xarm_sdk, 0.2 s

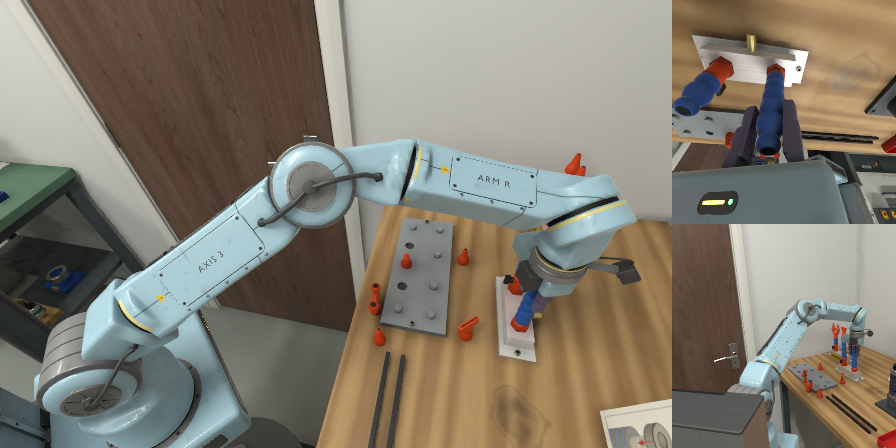R 656 -305 129, 0 -1 -100, -52 -85 1, 28. Camera 263 -406 633, 35 64 -69, 81 -57 -12
arm.set_servo_cartesian([656.2, -305.1, 128.8, 179.7, -0.2, -31.3])
arm.set_gripper_position(330)

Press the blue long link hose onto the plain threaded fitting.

arm.set_servo_cartesian([656.4, -304.8, 128.8, 179.6, -0.2, -31.2])
arm.set_gripper_position(431)
